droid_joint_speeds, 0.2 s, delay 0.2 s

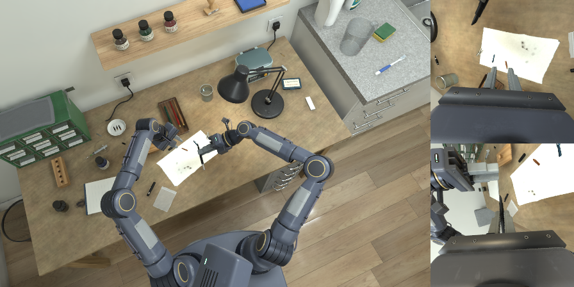R joints 33 47 55 90 3 51 7, 509 -28 168, -1 87 -50, 0 -50 -87, 9. L joints 3 50 27 61 -17 73 52, 595 64 131, -2 -40 -92, -52 78 -33, 24. Torso joints 395. Base. Camera 27 13 1416, 37 -8 -92, -25 -97 -2

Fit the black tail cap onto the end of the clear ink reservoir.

[0.00, 0.00, 0.00, 0.00, 0.00, 0.00, 0.00, 1.00, -0.14, 0.31, 0.03, -0.39, -0.47, 0.20, -1.46, 0.78, 0.000, 0.000, 0.000, 0.00]
